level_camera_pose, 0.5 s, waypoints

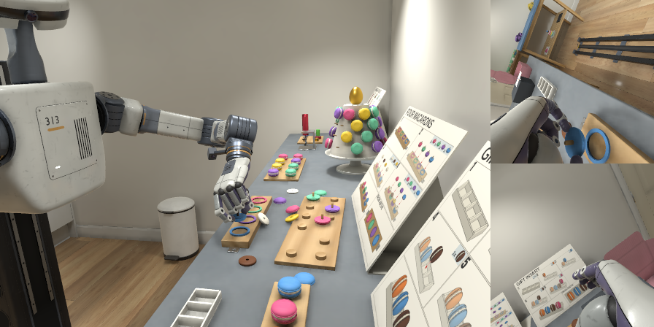R -306 30 313, 78 31 55, 59 -7 -80, 96, tips 15 -12 123, 21 106 124, 4 106 125, -13 107 122, -28 104 102. L -33 322 764, 30 93 -20, 57 -1 82, 21, tips 17 -22 107, 17 -70 107, 7 -45 62, -10 -43 56, -22 -42 51. Base. Camera 377, -2 24 97, 100 7 0
R424508328578531555559493420096t500500500i500500500m500500500r500500500l500500500 L492581441530593480557499582021t500500500i500500500m500500500r500500500l500500500 B500500500

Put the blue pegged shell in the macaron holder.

L492588442534593485557493582005t500493497i501508498
